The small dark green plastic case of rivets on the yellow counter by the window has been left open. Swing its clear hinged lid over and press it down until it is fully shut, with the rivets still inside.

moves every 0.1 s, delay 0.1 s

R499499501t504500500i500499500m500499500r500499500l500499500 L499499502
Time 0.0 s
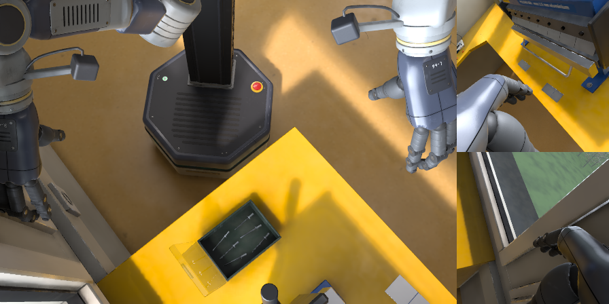C572 R439652293500600500490500400096t515488623i521606624m504606625r487607622l472604602e477651362 L562646308499600497461502592096t515512623i521394624m504394625r487393622l472396602e605628383

Rt521512500m500485500r500490501l500489505
Rt521522501i501486503m500482501r499482503l498487506 L499499501
R499500502t516539502i500482504m499483501r499482502l499485506
Rt508540498i500482503m500486501r499482501l500489503
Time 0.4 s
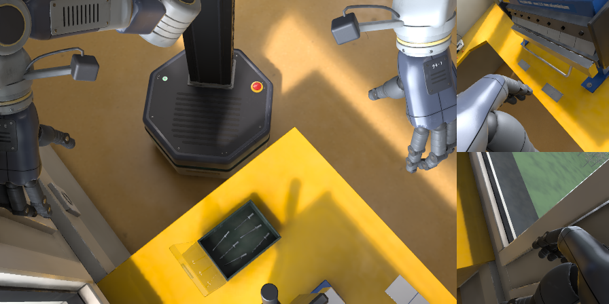C572 R439652293500600500490500400077t534503624i522598626m504592626r487594624l471594607e477651362 L562646308499600498461502592096t515512623i521394624m504394625r487393622l472396602e605628383

Rt504543490i500488501m500486500r500482499l501494501
Rt503542483m500486500r501482498l501496500
Rt501538477i500494499m500487499l501496500
Rt498532474i500495499m500489499l501495500
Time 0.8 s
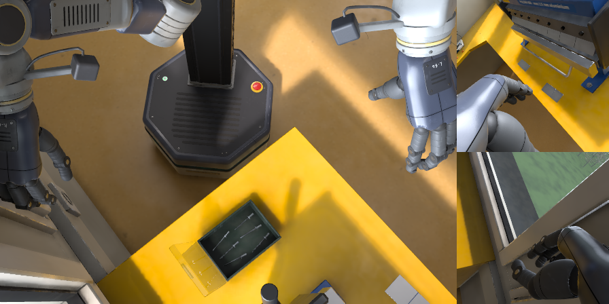C572 R439652293500600500490500400009t540555614i522582628m504575626r487572623l472584609e477651362 L562646308499600498461502592096t515512623i521394624m504394625r487393622l472396602e605628383

Rt497522476i500495499r500498499
Rt497512484i500495498
Ri500495498
Rt498502497
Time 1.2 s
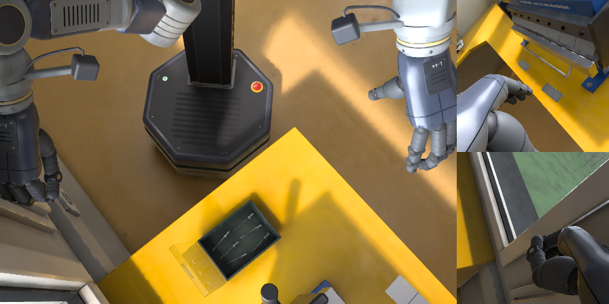C572 R439652293500600500490500400000t537582589i521575626m504566625r487568621l472580609e477651362 L562646308499600498461502592096t515512623i521394624m504394625r487393622l472396602e605628383

Rt501501498
Rt508501494
R498499502t511503492
Rt510503491
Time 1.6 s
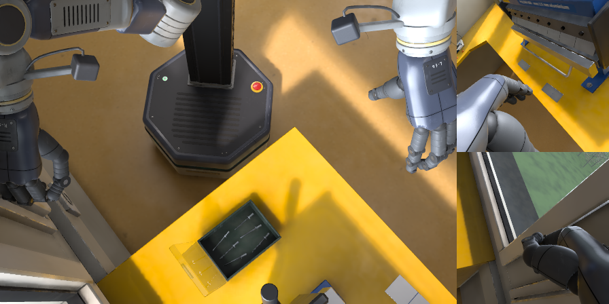C572 R439652293500600500490500400000t542583584i521573625m504566625r487568621l472580609e477651362 L562646308499600498461502592096t515512623i521394624m504394625r487393622l472396602e605628383

R498499502t508504491
Rt506504491
Rt504504492
Rt503503494
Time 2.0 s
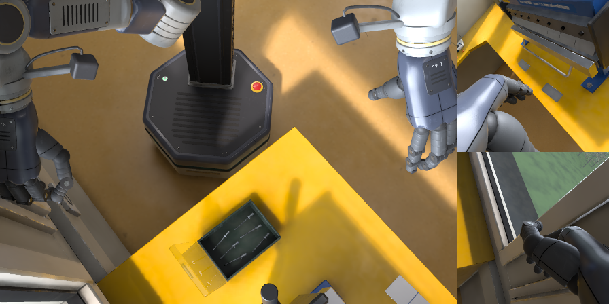C572 R439652293500600500490500400000t553588573i521573625m504566625r487568621l472580609e477651362 L562646308499600498461502592096t515512623i521394624m504394625r487393622l472396602e605628383

R499501502499499499500
R502508502494496498500t501501498
R505515501489493497500
R507519501487491496500
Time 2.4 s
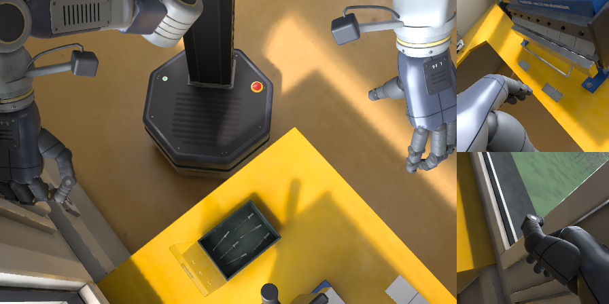C572 R440655293502600494494495400000t555591568i521573625m504566625r487568621l472580609e478653363 L562646308499600498461502592096t515512623i521394624m504394625r487393622l472396602e605628383

R507520501487491495500
R507520501486491495500
R507520501486490496500
R507520501486490496500
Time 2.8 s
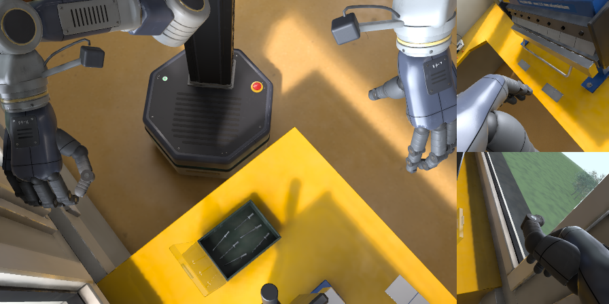C572 R444663292511596475507474404000t555591568i521573625m504566625r487568621l472580609e480663370 L562646308499600498461502592096t515512623i521394624m504394625r487393622l472396602e605628383

R507520500486491495500e501522517
R507519500486491495500t499500500e500520516
R507518501486490495500
R507518501486490495500
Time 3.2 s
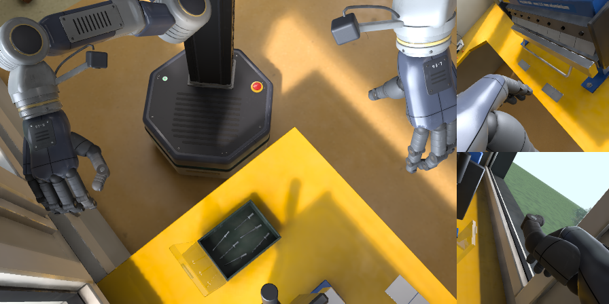C572 R448672291522588458518454413000t555591568i521573625m504566625r487568621l472580609e480673377 L562646308499600498461502592096t515512623i521394624m504394625r487393622l472396602e605628383

R507517500486491495500
R507516500487491496500t501500500
R505514500489492496500
R503508500493496497500
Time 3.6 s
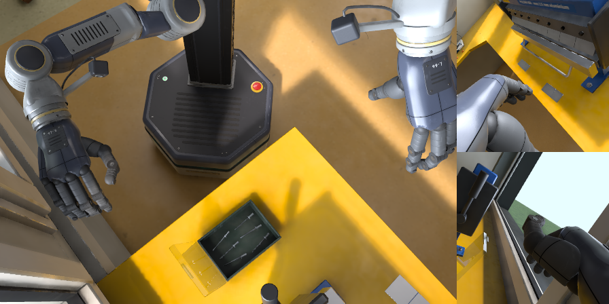C572 R452679290534577446526437427000t554591568i521573625m504566625r487568621l472580609e477683383 L562646308499600498461502592096t515512623i521394624m504394625r487393622l472396602e605628383

R500502501
hold
hold
R507503494
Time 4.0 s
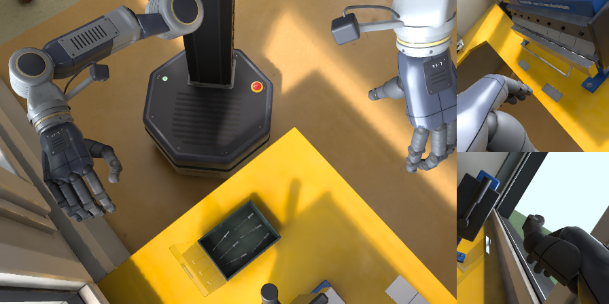C572 R452680290536574443526433430000t555591568i521573625m504566625r487568621l472580609e476685385 L562646308499600498461502592096t515512623i521394624m504394625r487393622l472396602e605628383

R514506486
R522509477e506493498
R527513472e506491497
R528517470e503493496
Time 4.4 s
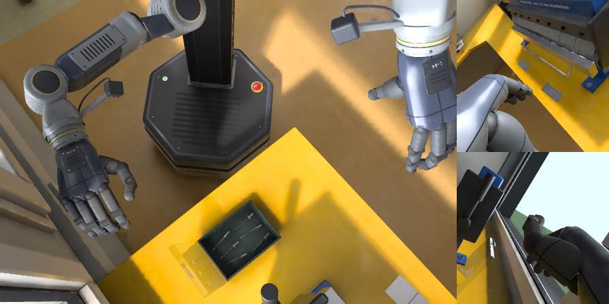C572 R460683282537574444526434430000t555591568i521573625m504566625r487568621l472580609e478684385 L562646308499600498461502592096t515512623i521394624m504394625r487393622l472396602e605628383

R525520471e500496494
R520523473e497498493
R517525477e496499493
R518523483
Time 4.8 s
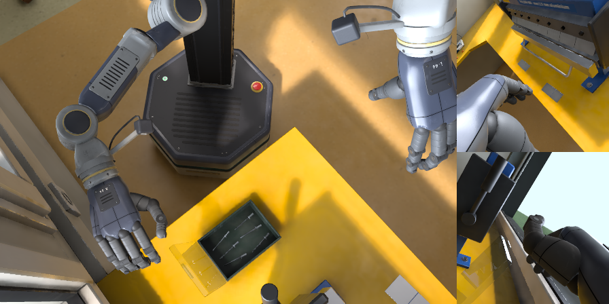C572 R471693270536574444526434430000t555591568i521573625m504566625r487568621l472580609e478682383 L562646308499600498461502592096t515512623i521394624m504394625r487393622l472396602e605628383

R520520489
R521514496
R523508503
R524500510
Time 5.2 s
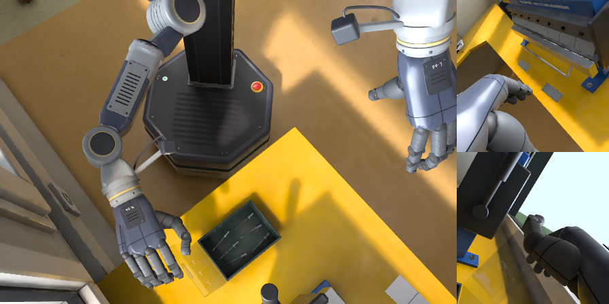C572 R480701265536574443526434430000t555591568i521573625m504566625r487568621l472580609e477682383 L562646308499600498461502592096t515512623i521394624m504394625r487393622l472396602e605628383

R524495516500499501500i499499501e512498516
R525495520e514498520
R527497523e513500524
R528502524500499501500e510503526
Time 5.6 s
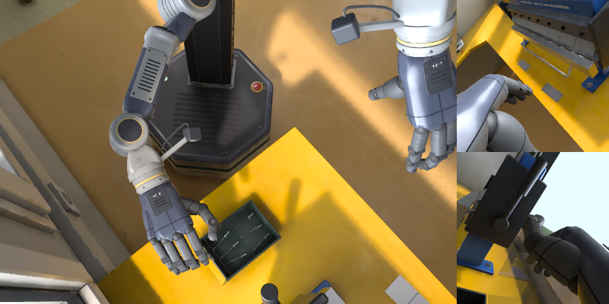C572 R491700272536574444527434430000t555591568i521572626m504566625r487568621l472580609e482682390 L562646308499600498461502592096t515512623i521394624m504394625r487393622l472396602e605628383

R528506523i501500499e507504525
R528511522500499501500e504506524
R527515521e501507522
R525520519500499501500e498508520
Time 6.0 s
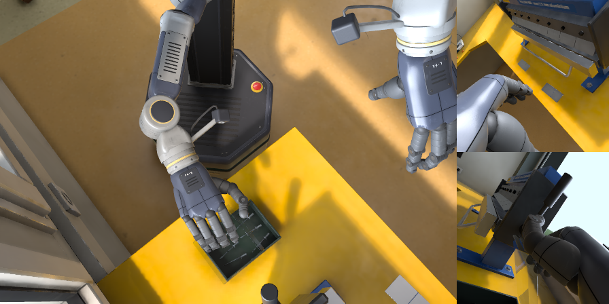C572 R504704282536575444529434431000t555591568i521572625m504566625r487568621l472580609e485684402 L562646308499600498461502592096t515512623i521394624m504394625r487393622l472396602e605628383

R523523517e494510516
R519525514e491512512
R516526512500499500500e489513509
R513523510500499501500e490511506
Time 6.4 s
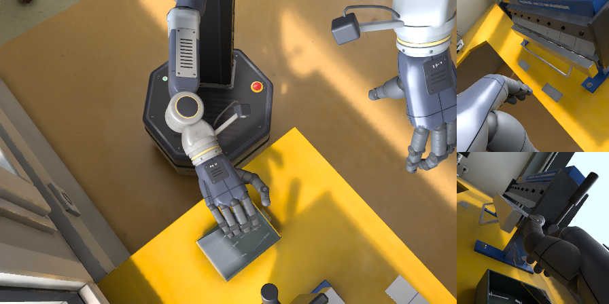C572 R513714288535575444530434431000t555591568i521572625m504566625r487568621l472580609e483689410 L562646308499600498461502592096t515512623i521394624m504394625r487393622l472396602e605628383

R511519508e491509503
R507514505499499500500e491508500
R502512503e491507498
R499510501e491506497
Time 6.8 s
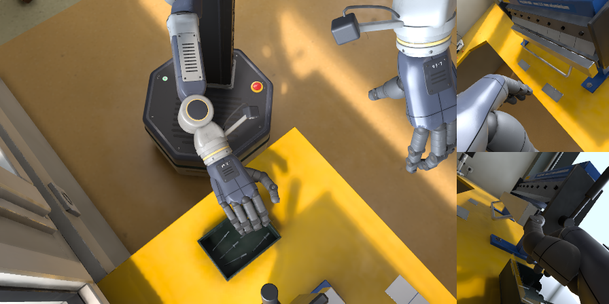C572 R518722291536575444532434432000t555591568i521572625m504566625r487568621l472580609e479693412 L562646308499600498461502592096t515512623i521394624m504394625r487393622l472396602e605628382

R498510501e492506497
Rm501498500e495504497
Rm501495500
Rm501490500
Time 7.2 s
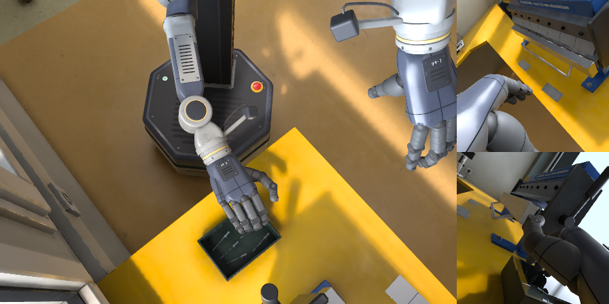C572 R517723291536574443531433433000t555591568i521572625m504570625r487568621l472580609e476696412 L562645308499600497461502592096t515512623i521394624m504394625r487393622l472396602e605628383

Rm500490500
R500506499t506495505i500501500m499504500r500506500l502496500
R500499500t513480520i500509500m499513499r500513500l501504500
R499488501t508459538i500517501m499523499r500517501l500512499
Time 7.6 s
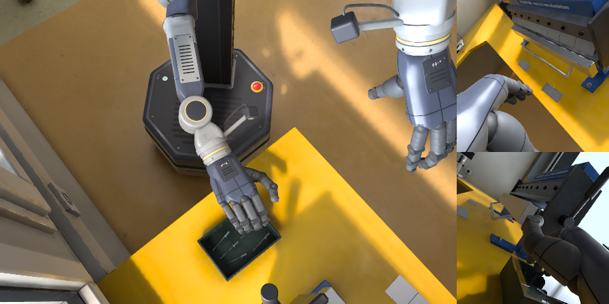C572 R517723291536574443531433433000t558589570i521573625m504570625r487571621l473578609e475696412 L562646308499600497461502592096t515512623i521394624m504394625r487393622l472396602e605628382

R496470505t484435548i500524500m500529499r500523500l499520496
R492460514t455423539i500524499m500527499r500523500l500519494
R486459523t454437520m500517500r500518499l500513494e522479520
R482463528t469460503i500509499
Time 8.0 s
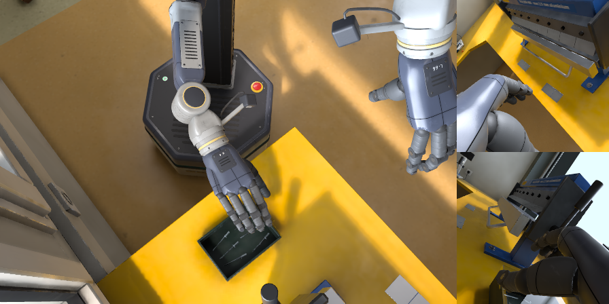C572 R515711294536575444532434432072t540515625i522601625m504603625r487598622l471599605e483690415 L562646307499600498461502592096t515512623i521394624m504394625r487393622l472396602e605628382

R479468532t485482496r500506500
R478471534t493493498
R477474534e505490527
R478477533l501499501
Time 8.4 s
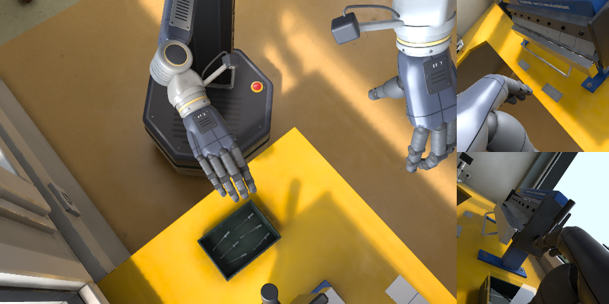C572 R506697308536575444531434432096t516488623i522604625m504607625r487607622l472604602e487685427 L562646308499600498461502592096t515512623i521394624m504394625r487393622l472396602e605628382

R483482527e507487519
R488487519l500500501e519470510
R494493510l500501499e519472503
hold
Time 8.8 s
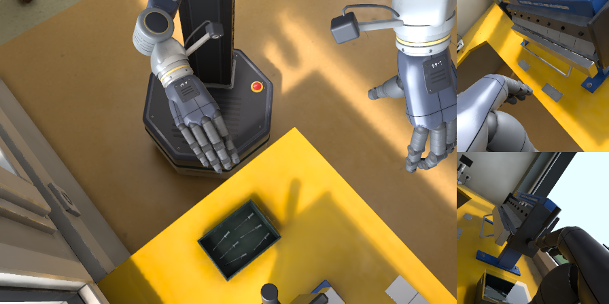C572 R500690318536575444531434432096t515488623i521604625m504607625r487607622l472603603e491678436 L562646308499600498461502592096t515512623i521394624m504394625r487393622l472396602e605628382

hold
hold
hold
hold
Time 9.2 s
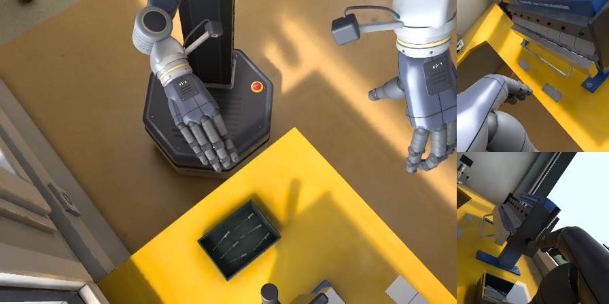C572 R500691318536575444532434432096t515488623i521604625m504607625r487607622l473601604e493675436 L562646308499600498461502592096t515512623i521394624m504394625r487393622l472396602e605628382

hold
hold
hold
hold
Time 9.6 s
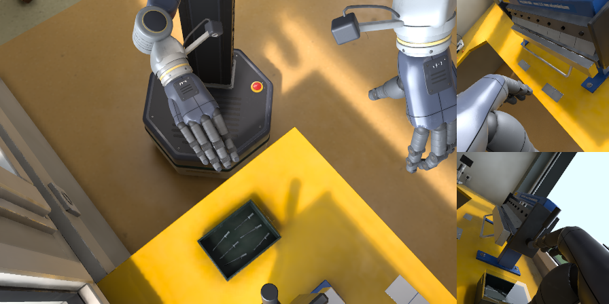C572 R500690318536575444532434432096t515488623i521604625m504607625r487607622l473601604e493675436 L562646308499600498461502592096t515512623i521394624m504394625r487393622l472396602e605628382

hold
hold
hold
hold
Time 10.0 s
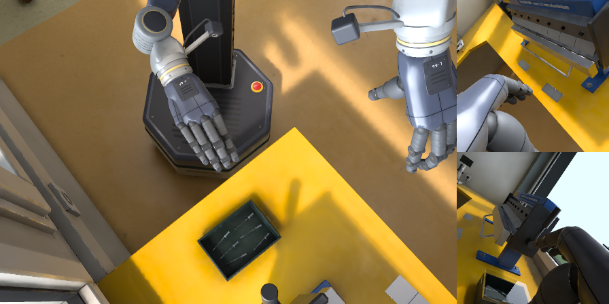C572 R500690318536575444532434432096t515488623i521604625m504607625r487607622l473601604e493675436 L562646308499600498461502592096t515512623i521394624m504394625r487393622l472396602e605628382

done
